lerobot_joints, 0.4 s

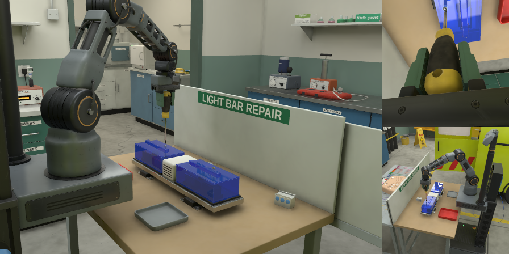R joints -28 25 94 0 61 118, 483 225 274, 0 0 -100, -100 0 0, 33. Torso joints 581. Base. Camera -241 -951 513, 57 79 -23, 81 -58 2
{"j1.pos": -28.0, "j2.pos": 25.2, "j3.pos": 93.7, "j4.pos": 0.0, "j5.pos": 60.9, "j6.pos": 118.1, "grip.pos": 35, "t1.pos": 581.4, "forward.pos": 0.0, "left.pos": 0.0, "turn_left.pos": 0.0}

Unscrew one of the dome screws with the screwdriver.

{"j1.pos": -27.8, "j2.pos": 25.4, "j3.pos": 93.9, "j4.pos": 0.3, "j5.pos": 60.4, "j6.pos": 166.0, "grip.pos": 17, "t1.pos": 581.4, "forward.pos": 0.2, "left.pos": 0.0, "turn_left.pos": 0.0}
